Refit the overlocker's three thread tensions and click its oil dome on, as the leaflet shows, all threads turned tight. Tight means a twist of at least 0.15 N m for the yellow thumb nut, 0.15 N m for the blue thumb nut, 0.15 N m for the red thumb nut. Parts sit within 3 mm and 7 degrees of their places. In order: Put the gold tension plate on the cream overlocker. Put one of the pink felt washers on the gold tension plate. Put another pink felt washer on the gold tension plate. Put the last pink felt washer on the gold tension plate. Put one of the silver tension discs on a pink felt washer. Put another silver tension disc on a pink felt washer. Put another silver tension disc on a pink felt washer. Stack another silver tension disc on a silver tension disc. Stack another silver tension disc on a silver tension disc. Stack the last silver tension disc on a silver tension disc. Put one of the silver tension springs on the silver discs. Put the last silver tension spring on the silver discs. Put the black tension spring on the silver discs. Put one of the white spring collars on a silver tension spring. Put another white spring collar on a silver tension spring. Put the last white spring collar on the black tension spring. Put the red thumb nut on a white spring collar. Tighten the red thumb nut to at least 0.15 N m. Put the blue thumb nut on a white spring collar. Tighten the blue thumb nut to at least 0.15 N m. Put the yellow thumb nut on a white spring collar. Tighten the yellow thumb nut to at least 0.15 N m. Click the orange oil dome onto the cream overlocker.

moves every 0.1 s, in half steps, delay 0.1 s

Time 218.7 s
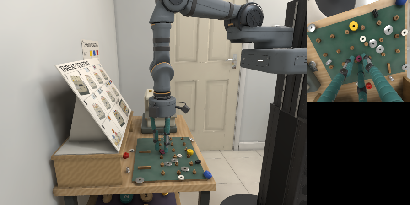C515 R507595425501600500549500413030e515462428

R501514498500498500494
R503508495
R503502492
R503500495
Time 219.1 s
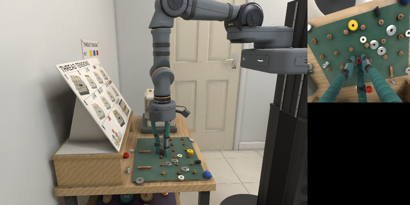C515 R508597424501600500550500413024e515464427

hold
R499502502
R498504503
R498504503500502500489
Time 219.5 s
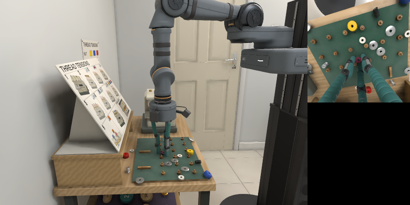C515 R508597424501600500550500413024e515464427

hold
R499504502500500500500
hold
hold
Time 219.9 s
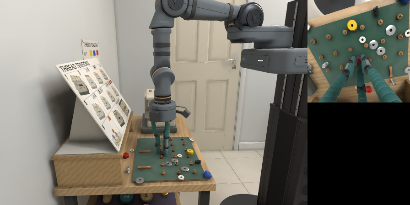C515 R508597424501600500550500413021e515464427

hold
R502504501500500500490
hold
hold
